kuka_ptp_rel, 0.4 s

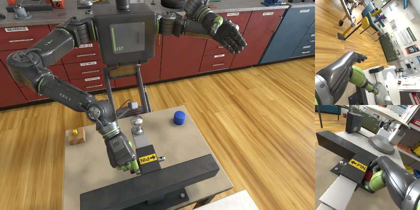R joints 90 36 -103 85 55 -37 71, 642 -109 857, 14 29 -94, 98 6 17, 19, tips 15 25 124, 14 73 125, 6 45 63, -10 43 56, -22 42 51. L joints 82 59 -43 138 -140 105 -14, 472 260 1190, 92 -37 -10, -32 -89 33, 96, tips 15 12 123, 21 -106 124, 4 -106 125, -13 -107 122, -28 -104 102. Torso joints 332. Base. Camera 922 -158 1427, -66 27 -70, 33 94 5

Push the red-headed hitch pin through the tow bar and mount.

R: PTP_REL {A1 -0.06, A2 -0.01, A3 -0.01, A4 -0.06, A5 -0.15, A6 0.10, A7 0.02}
R: GRIP(28.9)
R: SET_thumb({thumb_x -2.0, thumb_y -32.7, thumb_z 7.7})
R: SET_index({index_x -4.2, index_y 35.9, index_z 9.2})
R: SET_middle({middle_x 0.0, middle_y -0.5, middle_z 2.5})
R: SET_ring({ring_x 0.5, ring_y -1.3, ring_z 1.8})
R: SET_little({little_x -0.2, little_y -0.5, little_z 2.0})
L: PTP_REL {A1 0.01, A2 -0.09, A3 -0.07, A4 -0.07, A5 -0.08, A6 0.01, A7 -0.02}
